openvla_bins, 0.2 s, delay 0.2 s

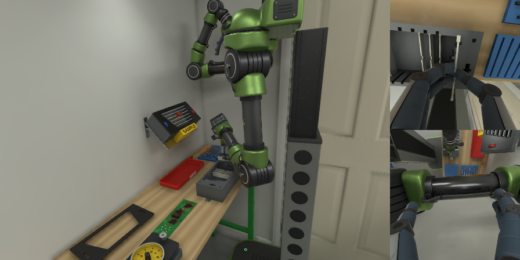R 190 -428 1145, 8 95 30, -92 -5 40, 126, tips 0 -75 146, 12 74 147, -12 74 147. L 182 150 1162, 12 94 32, 50 -33 80, 0, tips 0 7 144, 12 -7 146, -12 -7 146. Base. Camera 1471, -7 -95 -31

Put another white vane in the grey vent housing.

128 128 128 128 128 128 255 128 128 128 128 128 128 128 128 128 119 135 114 129 128 128 0 128 128 128 128 128 128 128 128 128 128 128 128
